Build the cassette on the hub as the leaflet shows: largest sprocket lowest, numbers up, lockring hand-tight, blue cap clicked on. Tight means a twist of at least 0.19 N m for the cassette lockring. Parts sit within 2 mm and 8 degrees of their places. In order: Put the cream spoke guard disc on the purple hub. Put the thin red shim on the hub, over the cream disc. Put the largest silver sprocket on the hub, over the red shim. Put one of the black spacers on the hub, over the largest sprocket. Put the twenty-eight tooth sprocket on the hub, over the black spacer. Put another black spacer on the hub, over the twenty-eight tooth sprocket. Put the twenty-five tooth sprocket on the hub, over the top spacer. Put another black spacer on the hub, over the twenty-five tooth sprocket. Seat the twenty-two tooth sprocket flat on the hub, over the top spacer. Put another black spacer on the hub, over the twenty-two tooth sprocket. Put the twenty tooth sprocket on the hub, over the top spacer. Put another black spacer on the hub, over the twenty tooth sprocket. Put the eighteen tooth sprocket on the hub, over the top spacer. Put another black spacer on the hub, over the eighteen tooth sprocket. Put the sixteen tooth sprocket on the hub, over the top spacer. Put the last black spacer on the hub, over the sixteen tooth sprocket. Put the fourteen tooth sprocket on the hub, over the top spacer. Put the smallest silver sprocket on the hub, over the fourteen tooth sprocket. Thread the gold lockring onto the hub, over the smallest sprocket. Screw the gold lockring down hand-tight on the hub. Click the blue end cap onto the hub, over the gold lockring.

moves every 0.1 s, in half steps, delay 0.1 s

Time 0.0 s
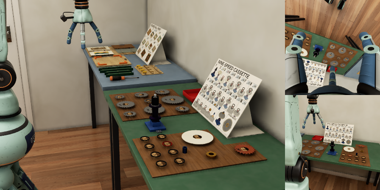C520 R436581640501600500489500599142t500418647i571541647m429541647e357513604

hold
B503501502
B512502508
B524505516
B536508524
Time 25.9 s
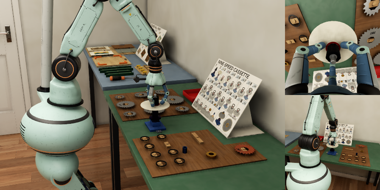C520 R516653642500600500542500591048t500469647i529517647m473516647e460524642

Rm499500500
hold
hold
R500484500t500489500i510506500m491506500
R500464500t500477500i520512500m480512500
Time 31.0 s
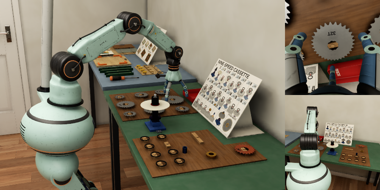C520 R545674727500600500547500588142t500420647i569540647m431540647e485566685

R499520502500490500500
R502526501
R500526500
R500516500
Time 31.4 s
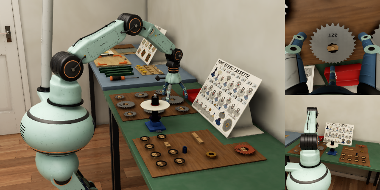C520 R544679727500600500541500591142t500420647i569540647m431540647e486569685

hold
hold
Rt500505500i496498500m504498500
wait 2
Rt500503500i497498500m503498500
Rt500503500i497498500m503498500
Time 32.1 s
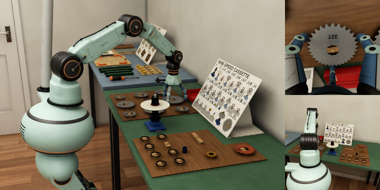C520 R544680727500600500541500591129t500427647i563536647m437536647e486569686

Rm503498500
Rt500503500i501501500m503498500
Rt500503500m499501500
Rt500501500i500500499m499500500
Rt500502501i494497501m505497501
Rt500503501i493496501m507496501
Rt500504501i493496502m507496501
hold
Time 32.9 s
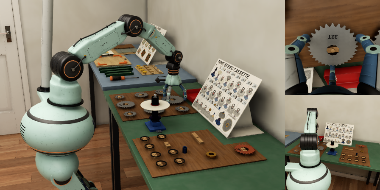C520 R544680727500600500541500591127t500429647i563536647m439535647e486569686

hold
R500484500
R498466499i494496501
R498444493500498500500
R495430483500496500500
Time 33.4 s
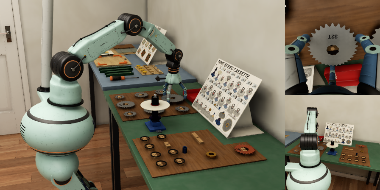C520 R544676727500600500541500591127t500429647i563536647m439535647e484565684

R486428456500494500500
R475438425
R471444411499494502500
R471446411499494502500
